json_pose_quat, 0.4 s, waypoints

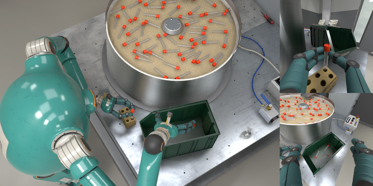R 459 -227 1105, 65 50 -57, 68 -71 15, 126, tips 0 -75 146, 12 74 147, -12 74 147. L 363 1 817, 78 -62 -8, -62 -79 3, 8, tips 0 13 145, 12 -14 146, -12 -12 146. Base. Camera 13 -798 2522, 22 45 -87, 93 -37 4
{"right": {"position": [0.459, -0.227, 1.105], "rotation": [0.108, -0.809, -0.363, -0.450], "gripper": 0.126, "thumb": [0.000, -0.075, 0.146], "index": [0.012, 0.074, 0.147], "middle": [-0.012, 0.074, 0.147]}, "left": {"position": [0.363, 0.001, 0.817], "rotation": [0.232, 0.698, -0.230, 0.638], "gripper": 0.008, "thumb": [0.000, 0.013, 0.145], "index": [0.012, -0.014, 0.146], "middle": [-0.012, -0.012, 0.146]}, "base": [0.000, 0.000, 0.000]}

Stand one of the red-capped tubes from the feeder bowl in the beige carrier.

{"right": {"position": [0.460, -0.226, 1.106]}, "left": {"position": [0.364, 0.001, 0.811], "gripper": 0.000, "thumb": [0.000, 0.003, 0.141], "index": [0.012, -0.007, 0.144], "middle": [-0.012, -0.004, 0.144]}, "base": [0.001, 0.000, 0.000]}
